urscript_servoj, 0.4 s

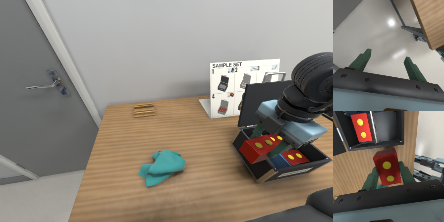R joints 146 78 -102 135 -73 98 -37, 335 -330 180, -2 0 -100, -100 -9 2, 50. L joints 118 81 -76 117 -82 104 -12, 398 422 179, 0 0 -100, -76 -65 0, 85. Torso joints 407. Base. Head -11 41. Camera 196 -16 481, 74 -14 -66, -19 -98 0
servoj([2.5397, 1.3622, -1.7763, 2.3619, -1.2776, 1.7077, -0.6516]) # right
rq_move(140) # right
servoj([2.0668, 1.4207, -1.3254, 2.0466, -1.4375, 1.8119, -0.2168]) # left
rq_move(59) # left
set_torso([0.407])
set_base([0.000, 0.000, 0.0000])
set_head([-0.1913, 0.7143])

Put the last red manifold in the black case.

servoj([2.4985, 1.5986, -1.7390, 2.2309, -1.3453, 1.8655, -0.8684]) # right
rq_move(163) # right
servoj([2.0663, 1.4212, -1.3257, 2.0463, -1.4382, 1.8118, -0.2178]) # left
set_head([-0.1892, 0.7154])
